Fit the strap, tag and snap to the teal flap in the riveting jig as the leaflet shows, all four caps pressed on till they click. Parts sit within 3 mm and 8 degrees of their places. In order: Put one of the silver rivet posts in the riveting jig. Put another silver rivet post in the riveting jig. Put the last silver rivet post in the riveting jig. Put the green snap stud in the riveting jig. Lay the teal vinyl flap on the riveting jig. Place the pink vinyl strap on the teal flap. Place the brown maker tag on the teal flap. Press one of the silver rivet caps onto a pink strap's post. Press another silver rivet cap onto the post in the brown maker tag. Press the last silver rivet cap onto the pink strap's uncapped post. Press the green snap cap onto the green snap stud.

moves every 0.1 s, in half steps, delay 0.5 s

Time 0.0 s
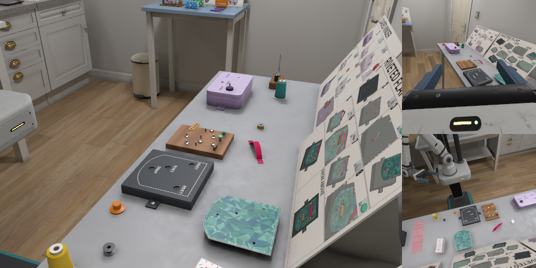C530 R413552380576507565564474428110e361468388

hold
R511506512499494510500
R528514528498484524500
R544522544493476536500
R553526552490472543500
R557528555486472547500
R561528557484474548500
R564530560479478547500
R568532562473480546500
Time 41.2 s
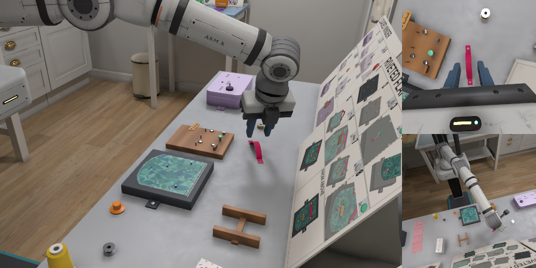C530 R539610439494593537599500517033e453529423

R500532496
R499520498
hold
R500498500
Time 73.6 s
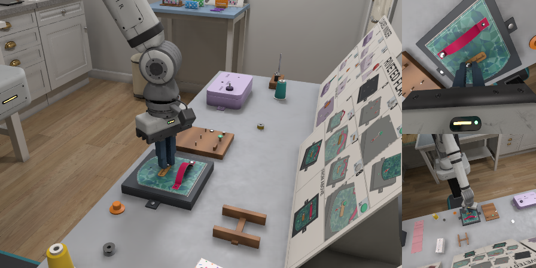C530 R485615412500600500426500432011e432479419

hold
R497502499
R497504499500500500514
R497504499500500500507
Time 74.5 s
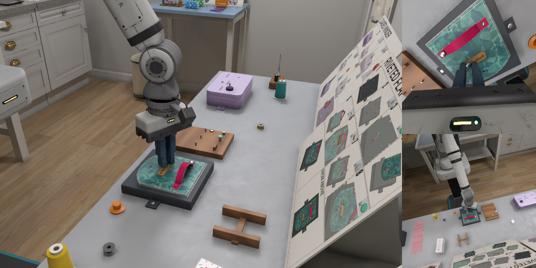C530 R485615412500600500426500432016e432479419

hold
R500484500
R503468505500498500503
R515460526500494500500
R527466551500490500500
R543478574500488500500
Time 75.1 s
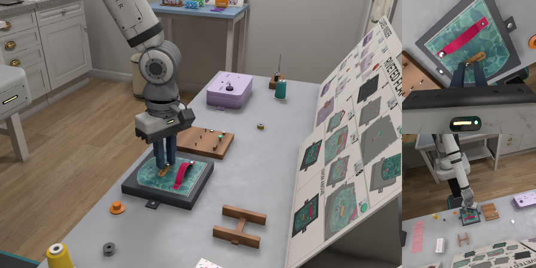C530 R485615412500600500426500432018e432479419

R551492588500486500500
R555500595500486500500
R556500597500488500500
R556498597502488499500
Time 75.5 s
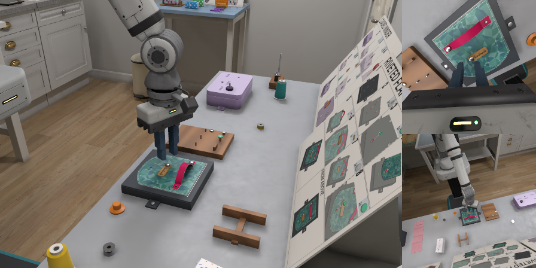C530 R487608417500600500429500430021e430476422

R555500595502488499500
R552504590502488499500
R546512580500488500500
R531524554
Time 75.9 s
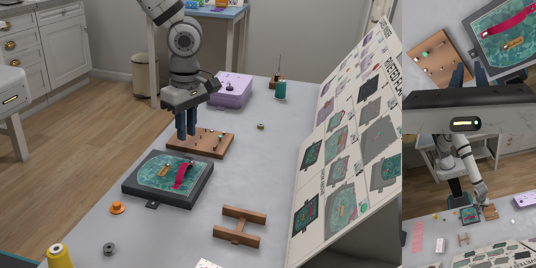C530 R498607435500600499436499423021e434481433

R515534526502496499500
R504526507
hold
R500500500
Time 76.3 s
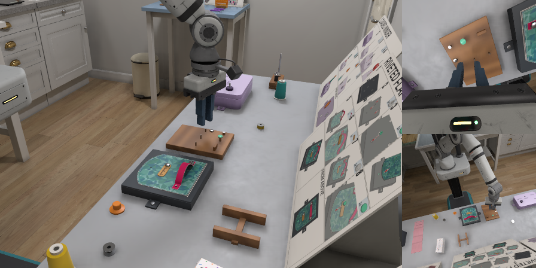C530 R509608453500600500442500418021e438489442

hold
hold
R505504497
R509508495
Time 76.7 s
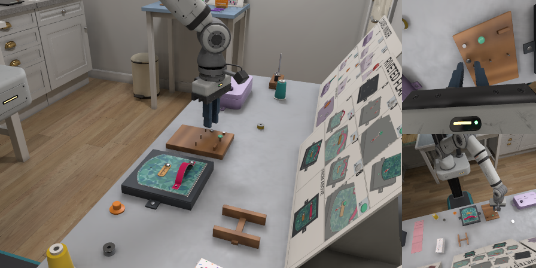C530 R511613457500600500444500417021e441494444

R509516495
R503520498
R500520500
R500514500
R500508500
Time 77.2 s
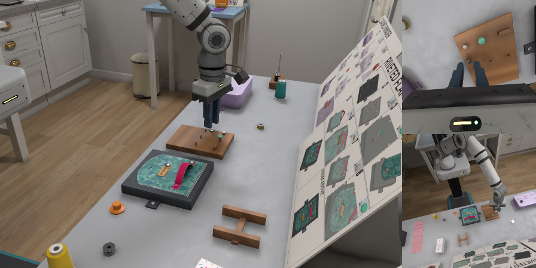C530 R511614456500600500444500417021e441495444

hold
hold
R500498500500500500488
hold
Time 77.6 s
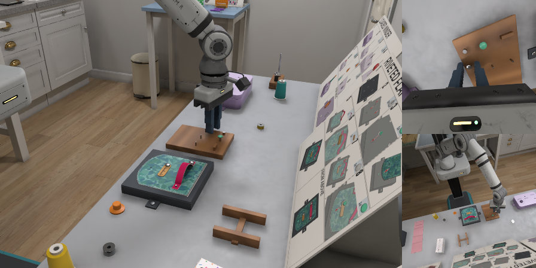C530 R512618456500600500444500417021e443497444

hold
hold
hold
hold
R498482501500502500495
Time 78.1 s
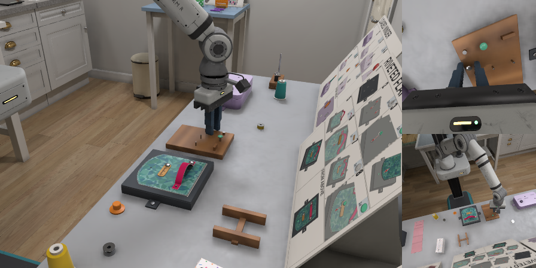C530 R512618456500600500444500417016e443498444

R498464497500508500500
R491448477500528500500
R484448452501548502500
R476464422501558502500
R467484399499558503500
R463498388498558501500
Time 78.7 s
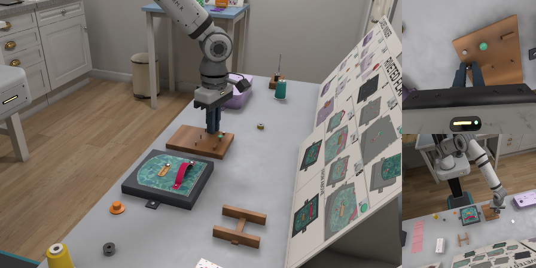C530 R512616456500600500443501418011e441495444

R464500385500560500500
R464500385500560500500
R465500387500560500500
R463500388498558501500
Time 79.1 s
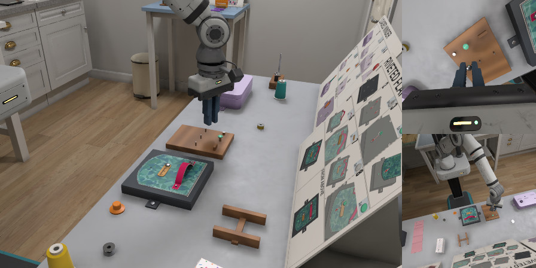C530 R508608445500600501420501440010e438487436

R463500388498558501500
R465502391498556501500
R467510403501550502500
R478524434500534500500
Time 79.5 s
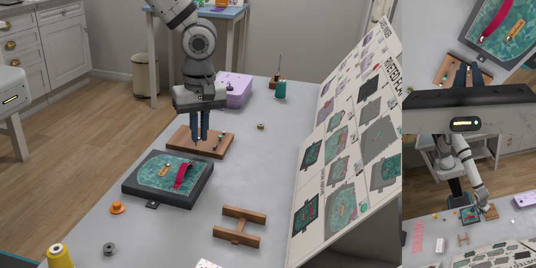C530 R501607422501600501402501478010e435482423

R489536465500518500500
R496528489
R499512498
hold
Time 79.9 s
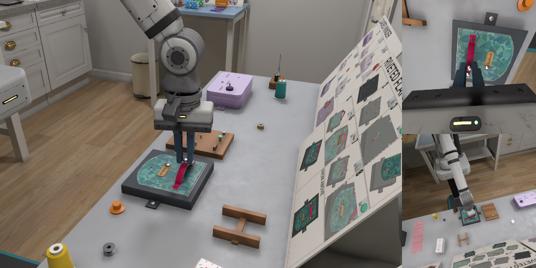C530 R494608400500600500402500518010e432480411

hold
hold
R497502499
R495504499
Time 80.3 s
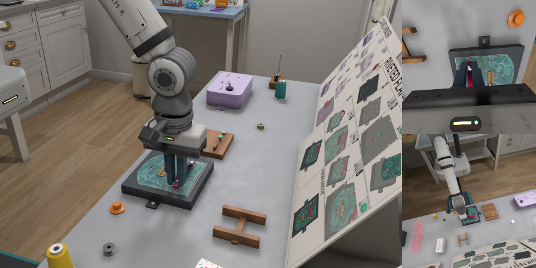C530 R492613393500600500405500530010e433483408

R495508499
R497508499
R498510501
R500512500
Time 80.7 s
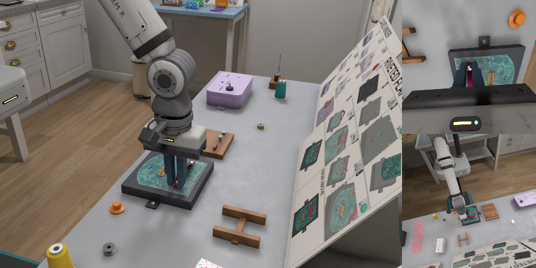C530 R492614393500600500404500530010e433483408

hold
hold
R498502501
R498496501
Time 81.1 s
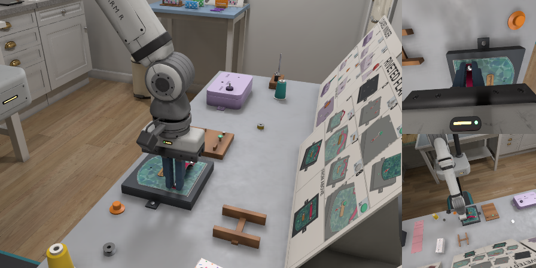C530 R491615393500600500404500530010e434484408

R498494501
hold
hold
hold
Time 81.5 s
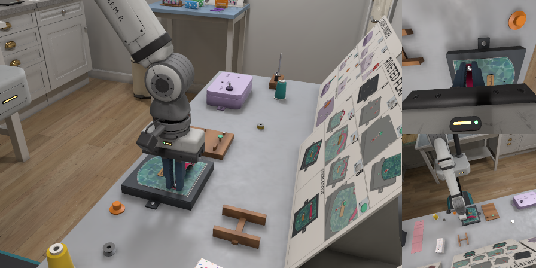C530 R491615393501600500404500530010e434484408

R500502500
R500504500500502500514
R499504498500502500507
hold
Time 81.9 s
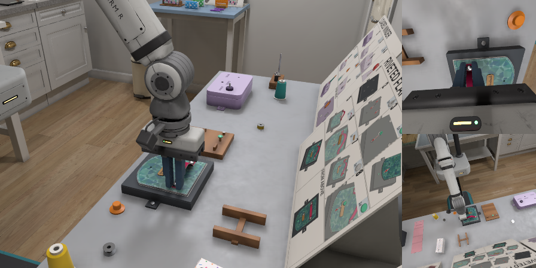C530 R491614393500600500404500530010e433483408

hold
hold
hold
hold
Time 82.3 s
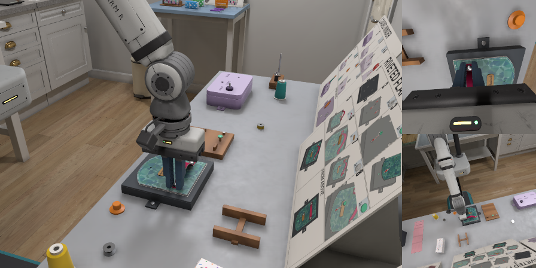C530 R491615393500600500405500530017e434484408

hold
R501482502
R501466506500500500503
R514458531
R526468561
R541480587
R545494601
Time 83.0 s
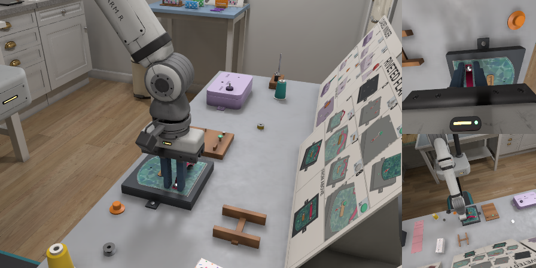C530 R491615393500600500405500530017e433483408

R549498605500502500500
R549500608
R550500607
R548500606
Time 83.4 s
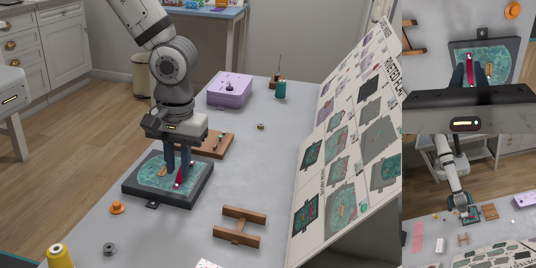C530 R495608401500600500405500530020e433480414

R548500604503502501500
R544504597
R531518570
R519530540
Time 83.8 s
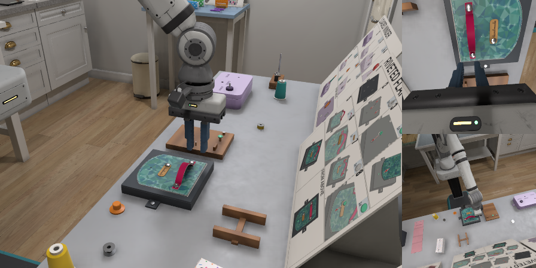C530 R504607422500600499405500531020e437485427

R506524515
R502510503
hold
hold
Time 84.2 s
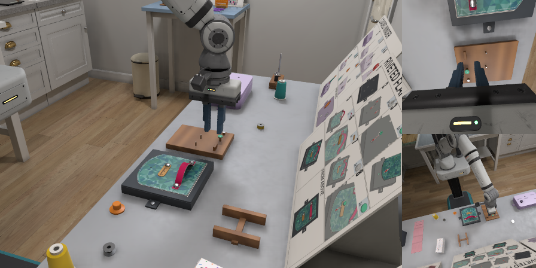C530 R514608442500600500405500532020e441492437

hold
R505502497
R508502493
R506506494
